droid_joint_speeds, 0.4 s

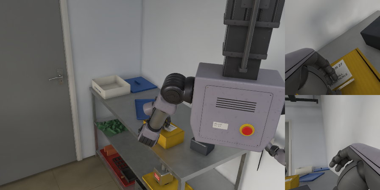R joints 0 20 81 120 -55 -61, 473 -168 1003, 21 89 -41, 78 10 62, 62, tips 15 8 125, 24 86 126, 5 86 126, -14 86 121, -36 86 110. L joints 11 21 86 48 -60 -40, 547 335 961, 13 -8 -99, -83 53 -15, 19, tips 16 -29 124, 22 -63 125, 5 -63 125, -12 -59 121, -31 -62 110. Torso joints 644. Base. Camera -896 96 1876, 87 24 -43, 28 -96 2

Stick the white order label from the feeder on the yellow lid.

[0.00, 0.00, 0.00, 0.00, 0.00, 0.00, 0.35, 0.000, 0.000, 0.000, 0.000, 0.000, 0.000, 0.000, 0.000, 0.000, 0.000, 0.000, 0.000, 0.000, 0.000, 0.000, 0.33, -0.25, -0.30, -0.64, -0.53, 0.13, 0.58, 0.002, 0.019, 0.000, 0.001, -0.006, 0.000, 0.000, -0.006, 0.000, -0.001, -0.014, 0.002, -0.002, -0.008, -0.003, 0.000, 0.000, 0.000, 0.000]
